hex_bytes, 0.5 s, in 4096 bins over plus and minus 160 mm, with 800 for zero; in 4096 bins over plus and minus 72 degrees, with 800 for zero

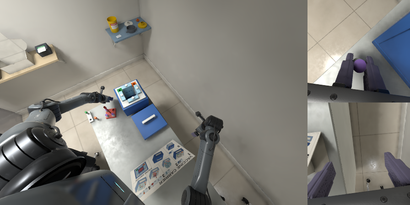R 315 782 153, -2 100 3, 78 -1 63, 94. L -414 931 481, 17 88 44, 94 -1 -34, 23. Base. Camera 1002, 0 91 42, 100 0 0

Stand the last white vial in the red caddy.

800800800800800800000A147F44198EB7FF65CD1E800800800
